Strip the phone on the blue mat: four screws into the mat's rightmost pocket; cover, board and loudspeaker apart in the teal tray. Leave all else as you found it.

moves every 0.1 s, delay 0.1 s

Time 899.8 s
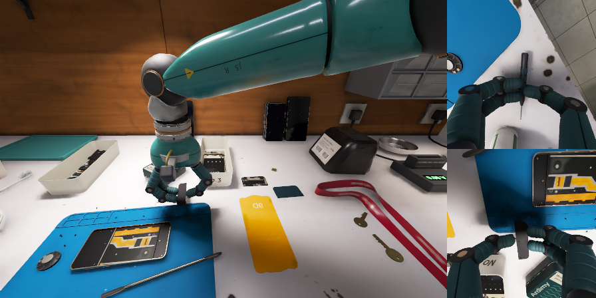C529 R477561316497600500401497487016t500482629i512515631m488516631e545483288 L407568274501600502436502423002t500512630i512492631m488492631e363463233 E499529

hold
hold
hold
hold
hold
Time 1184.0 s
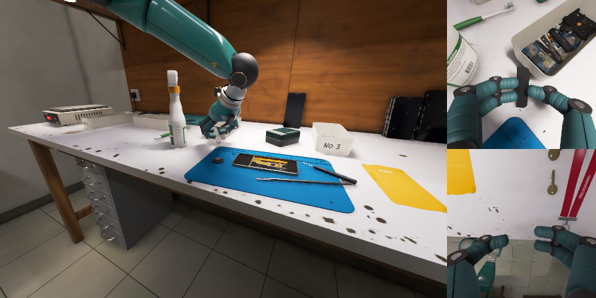C520 R604521276502600499594497465035t500473629i512526630m488526630e627479207 L495535383472577558591502541012t500517629i512488631m488487631e446453339 E534521

L500504500
hold
hold
hold
L500500499
L500501499
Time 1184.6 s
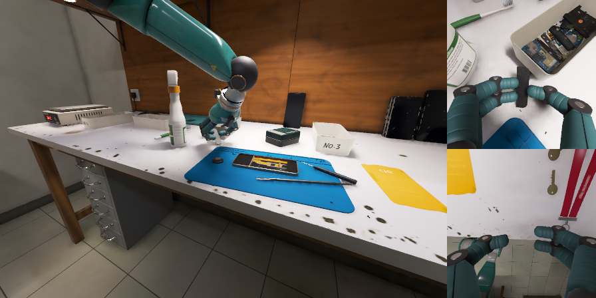C520 R604521276502600499594497466035t500473629i512526630m488526630e627479207 L495537383473577558591502541012t500517629i512488631m488487631e446454339 E534521

L500501499
L501501499
L503501498
L504500497
L504500497
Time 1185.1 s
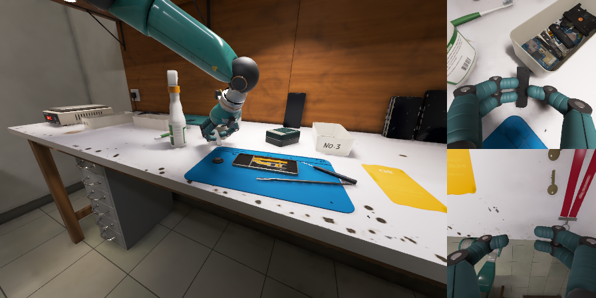C520 R604521276502600499594497466035t500473629i512526630m488526630e627479207 L495537382473577558591502541012t500517629i512488631m488487631e447454339 E534521

L504500497
L504500497
L504500497
L503500498
hold
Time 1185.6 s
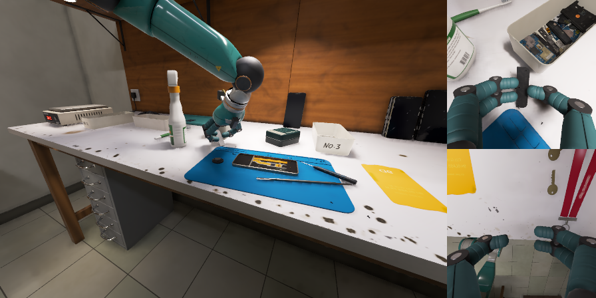C520 R604521276502600499594497466035t500473629i512526630m488526630e627479207 L497537380473577558591502541012t500517629i512488631m488487631e448455339 E534521

hold
hold
L499500500500493500500e508498500
L499500499500486500500
L500500498500484500500
L499500498500484501500
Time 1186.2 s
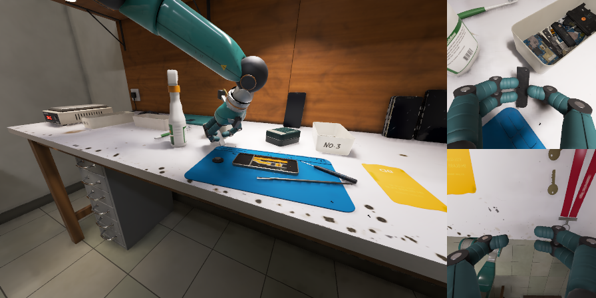C520 R604520276502600499594497466035t500473629i512526630m488526630e627479207 L497537380467577555587502550012t500517629i512488631m488487631e452454339 E534521

L498500498500484501500
L499500498500485500500
L500500498500485500500
L500500498500485500500
L501500498500487500500
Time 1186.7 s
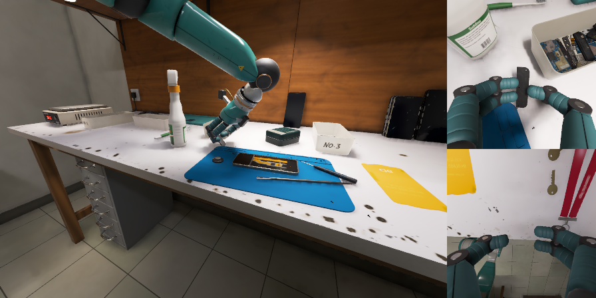C520 R604520276503600499594497466035t500473629i512526630m488526630e627478207 L496537378452577543568502573012t500517629i512488631m488487631e459457339 E534521

L501500498500489500500
L502500497500490500500
L502500497501490500500
L503500498500492500500
L504500498500494500500
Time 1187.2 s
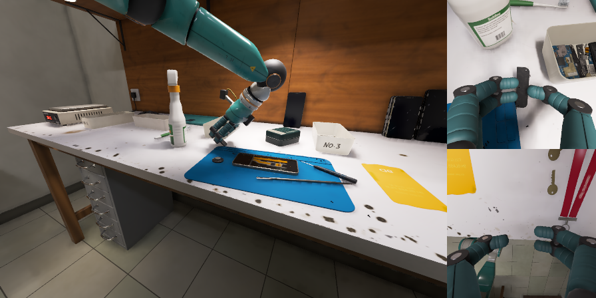C520 R604520276502600499594497466035t500473629i512526630m488526630e627478207 L497537377444577532551502586012t500517629i512488631m488487631e464460339 E534521

L504500497500495500500
L504500498500496500500
hold
L501500499
hold
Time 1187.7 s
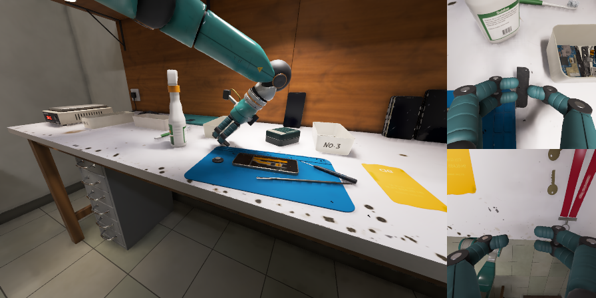C520 R604520276502600499594497466035t500473629i512526630m488526630e627478207 L499537376441577527544502590012t500517629i512488631m488487631e468461338 E534521

hold
L499499501
L498498502
L499495502
L501492502500501500500
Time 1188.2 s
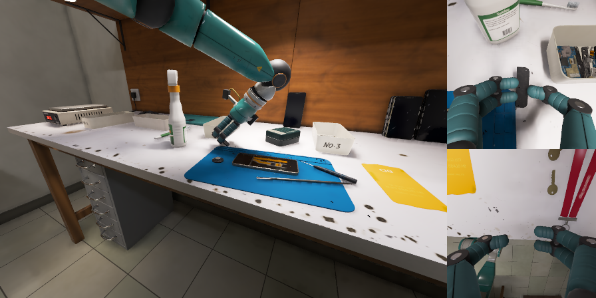C520 R604520276502600499594498466035t500473629i512526630m488526630e627478207 L498536376441577527544502590012t500517629i512488631m488487631e467461338 E534521

L503494502500506500500
L504498502500512500500
L504500502500515500500
L505500502500516500500
L505500502500516500500
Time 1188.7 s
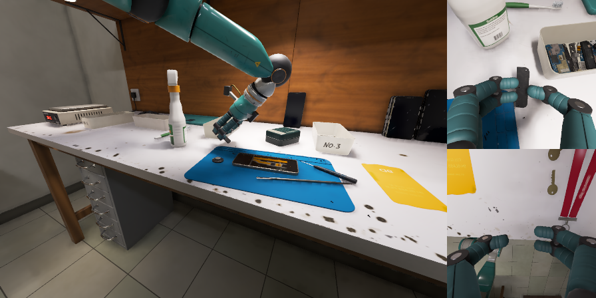C520 R604520276502600499594498466035t500473629i512526630m488526630e627478207 L500534377446577535557502582012t500517629i512488631m488487631e465459339 E534521

L505500502499516499500
L504500502499516499500
L504500503500515500500e491491500
L505500502500515500500
L505499502499515500500
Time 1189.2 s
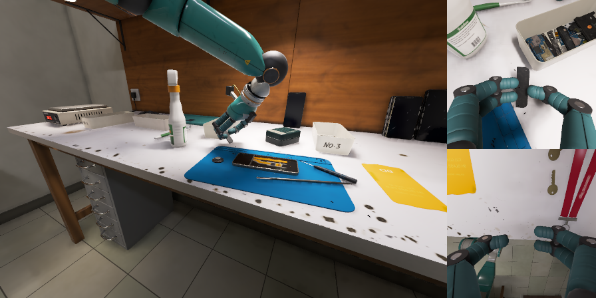C520 R604520276502600499594498466035t500473629i512526630m488526630e627478207 L503534379459577549579502562012t500517629i512488631m488487631e460455339 E534521

L504500503499516500500
L504500503500516499500
L504500501500516499500
L505501500500517500500
L506501500499518500500
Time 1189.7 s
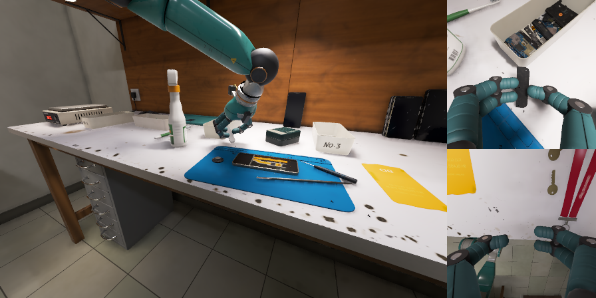C520 R604520276502600499594498466035t500473629i512526630m488526630e627478207 L506534380476578558593502536012t500517629i512488631m488487631e454453339 E534521

L506501501499517500500
L506501501499517500500
L506501500500518500500
L506500500500518499500
L506501500499517500500
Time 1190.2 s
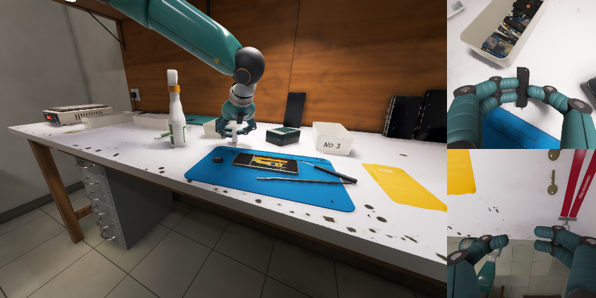C520 R604520276502600499594498466035t500473629i512526630m488526630e627478207 L510534380496578562600502504012t500517629i512488631m488487631e447452339 E534521

L506501501499517500500e488496499
L506501501499517500500e489497498
L503501501500510499500e493499499
L501503500
L500504500
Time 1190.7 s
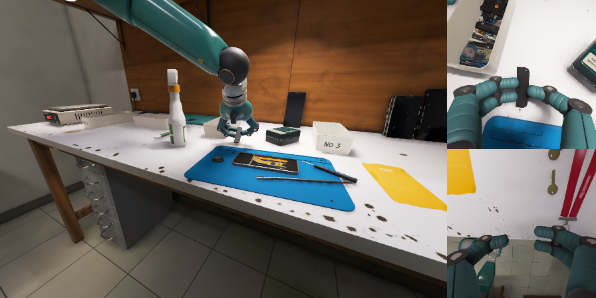C520 R604520276502600499594498466035t500473629i512526630m488526630e627478207 L513535381514579560597502475012t500517629i512488631m488487631e441450338 E534521

L500504500500500500500
L500502501
hold
hold
hold
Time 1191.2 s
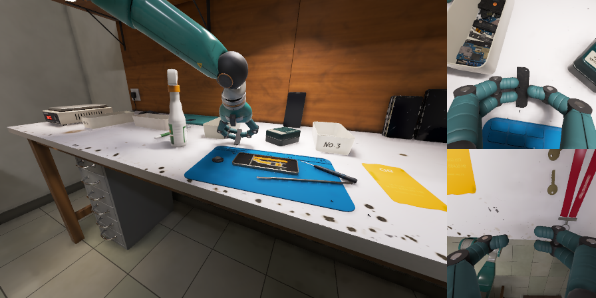C520 R604520276502600499594497466035t500473629i512526630m488526630e627478207 L513536381514579560597502475012t500517629i512488631m488487631e441451338 E534521

L500501499
hold
L500501499
L499501498
L499501497
L499500496
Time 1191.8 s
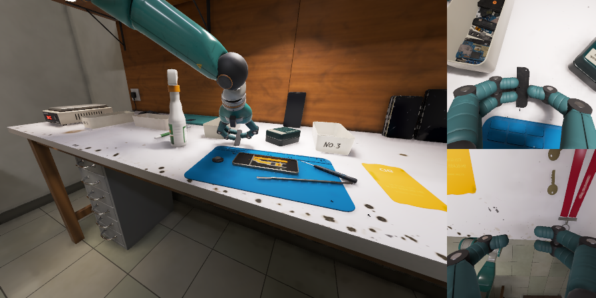C520 R604520276502600499594498466035t500473629i512526630m488526630e627478207 L513537380514579560597502475012t500517629i512488631m488487631e441451338 E534521

L499500495
L498500495
L498500495
L499500495
hold
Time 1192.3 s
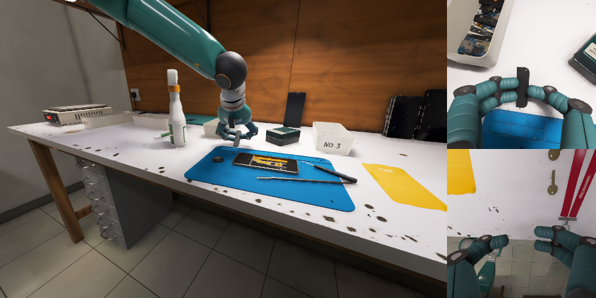C520 R604520276502600499594498466035t500473629i512526630m488526630e627478207 L512537377514579560597502475012t500517629i512488631m488487631e440451338 E534521

L500500499
hold
hold
L500499502
L501498503
L501490503
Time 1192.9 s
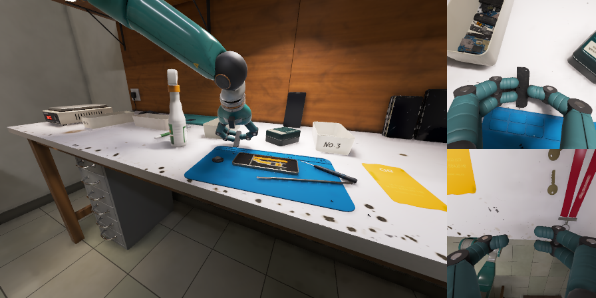C520 R604520276502600499594497466035t500473629i512526630m488526630e627478207 L512537377514579560597502475012t500517629i512488631m488487631e440451338 E534521

L501481502
L499475496
L499473489
L498472485e493484495
L498472483499500501500
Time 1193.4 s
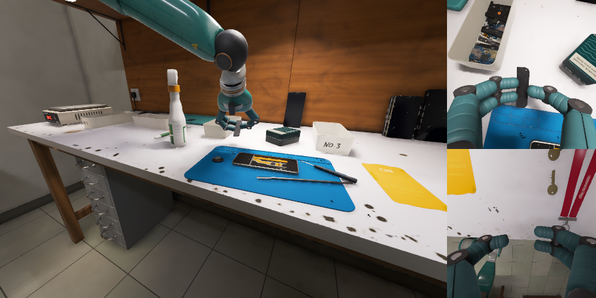C520 R604520276502600499594498466035t500473629i512526630m488526630e627478207 L512527376514578560597502475012t500517629i512488631m488487631e436447337 E534521

L495473478494502503500
L491474472489505504500
L489473469487505505500
L489473469486505505500
L490474469486505505500
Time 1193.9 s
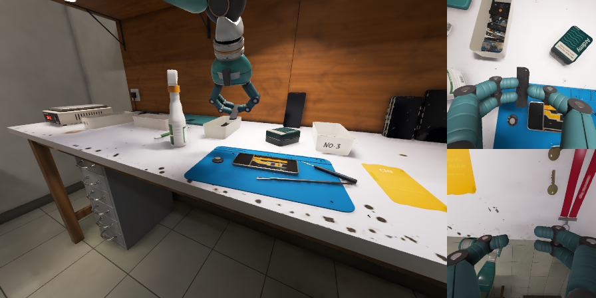C520 R604520276502600499594498466035t500473629i512526630m488526630e627478207 L508512363513586549595503470012t500517629i512488631m488487631e429438333 E534521

L490474469486506505500
L490474469486506505500
L489474469486505505500e493489492
L489474469487505506500e495490493
L489474469487506505500e494491493
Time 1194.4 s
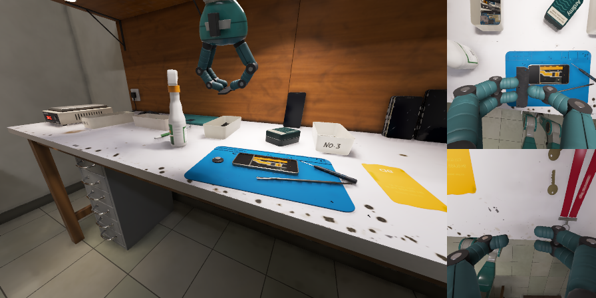C520 R604520276502600499594498466035t500473629i512526630m488526630e627479207 L502498345508596525591503459012t500517629i512488631m488487631e422432328 E534521

L488474471491506504500
L487474473496506502500
L487475474498507501500
L486475475498507501500
L486474475498507501500
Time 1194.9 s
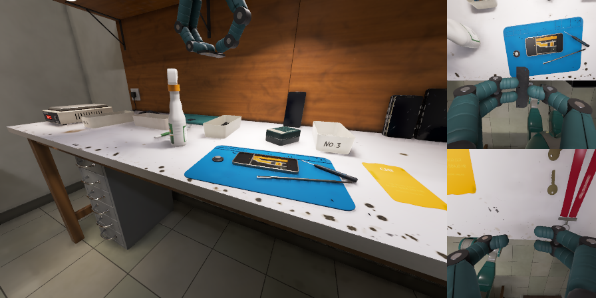C520 R604520276502600499594498466035t500473629i512526630m488526630e627478208 L495483329505599512586502448012t500517629i512488631m488487631e417428324 E534521

L487474474499507501500
L487474474499507501500
L487476476498506501500e495499496
L492486485499504501500e497501499
hold
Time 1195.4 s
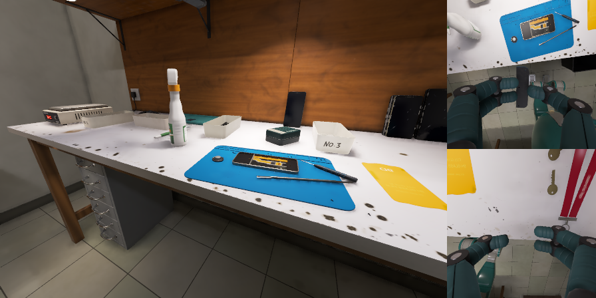C520 R604520276502600499594498466035t500473629i512526630m488526630e627478208 L487469315505599510578502438012t500517629i512488631m488487631e412427320 E534521

L500500500
L500500500499500500500
L500500500
hold
B500502500
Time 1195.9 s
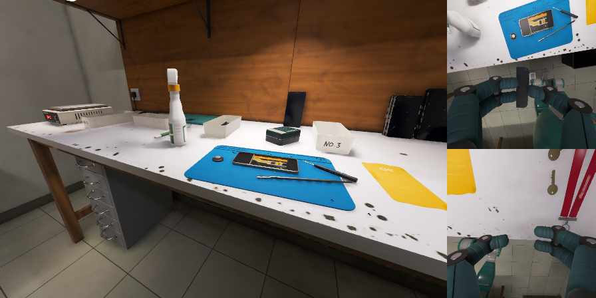C520 R604520276502600499594497466035t500473629i512526630m488526630e627478208 L487468314505599509577502437012t500517629i512488631m488487631e412427320 E534521

B501504500
B502507500
L500500501 B504511500
B504514500
B505517500
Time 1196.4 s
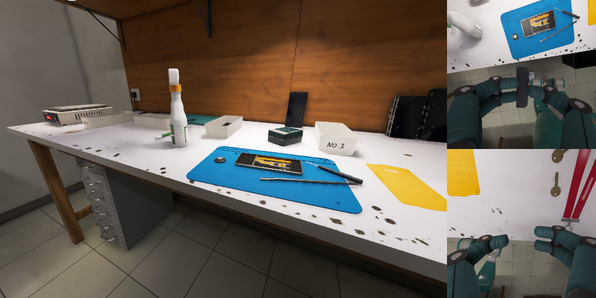C520 R601523280502600500594498466035t500473629i512526630m488526630e625482212 L484472317504599509578503437012t500517629i512488631m488487631e409431323 E534521

B506519500
B507522500
B507525500
B508527500
B508529501
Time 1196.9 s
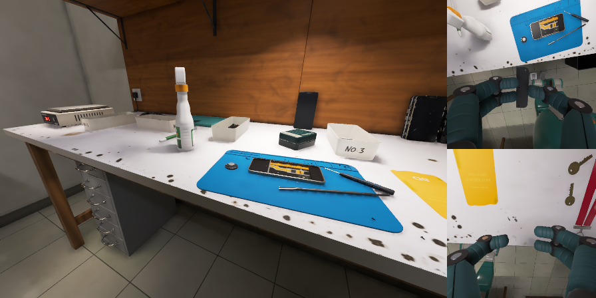C521 R602522278502600499594498465035t500473629i512526630m488526630e625481209 L485471316504599509577503436012t500517629i512488631m488487631e410430323 E534521

B509531501
B510533500
B510535500
B510536500
B511537500
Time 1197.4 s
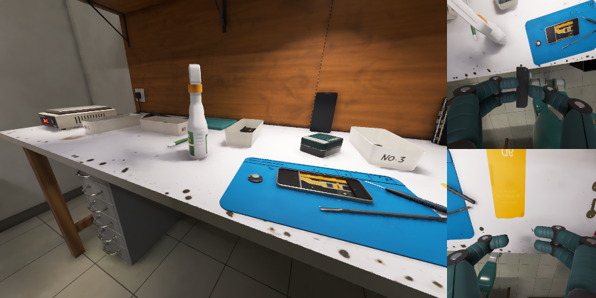C521 R602523278502600499594498465035t500473629i512526630m488526630e625481210 L485472317504599509577502436012t500517629i512488631m488487631e410430323 E534521

B512538500
B512539500
B511539500
B511539501
B511540501
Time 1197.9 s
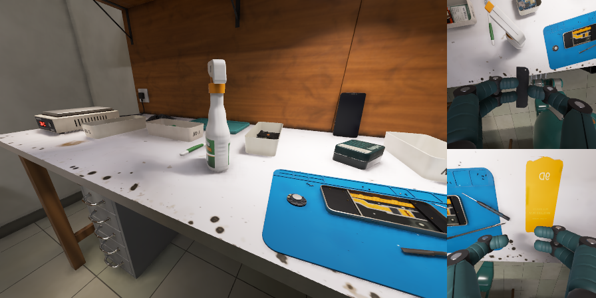C521 R603523278502600499594497465035t500473629i512526630m488526630e626481209 L486471317505599509577502436012t500517629i512488631m488487631e411430323 E534521

B512540500
B512539500
B511537500
B511536500
B510535500
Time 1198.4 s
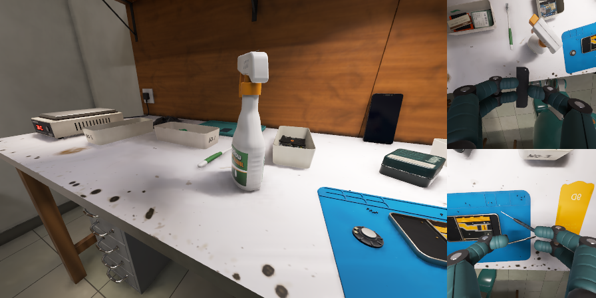C521 R602523276502600499593497464035t500473629i512526630m488526630e624481207 L485472316505599509576502435012t500517629i512488631m488487631e410431323 E534521

B510534500
B509533500
B509531500
B508528501
B508526501
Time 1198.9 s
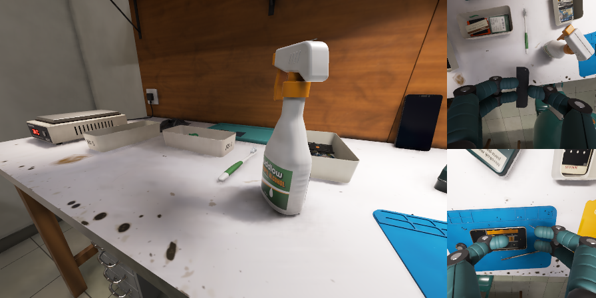C521 R601524278503600499594497466035t500473629i512526630m488526630e625483210 L484473316505599509578502437012t500517629i512488631m488487631e409432322 E534521

B507524500
B506521500
B505518500
B505515500
B504512500
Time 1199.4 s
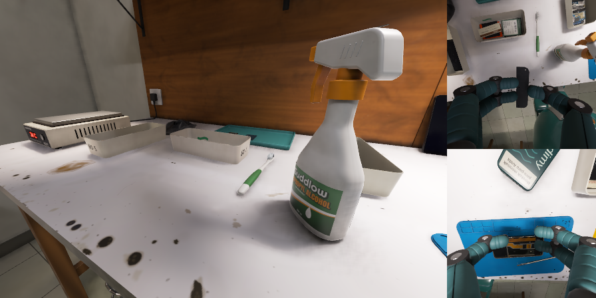C520 R606521276503600499594497466035t500473629i512526630m488526630e630480208 L489470315505599509577502437012t500517629i512488631m488487631e414429320 E534521

B503509500
B502506500
B501503500
hold
hold
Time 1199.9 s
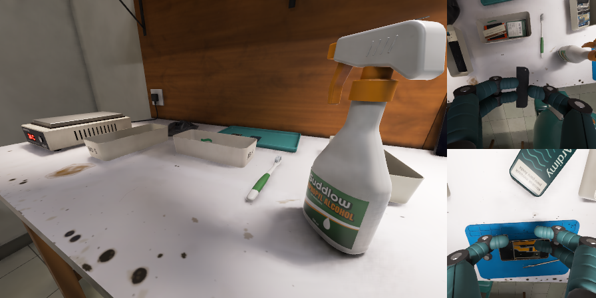C521 R604521279503600499594497465035t500473629i512526630m488526630e627479211 L487469318505599509577502436012t500517629i512488631m488487631e412428324 E534521

L503511512500497500500
L505522524500493500500
L505527529500491500500
L506526528501492500500
L506525527501492500500
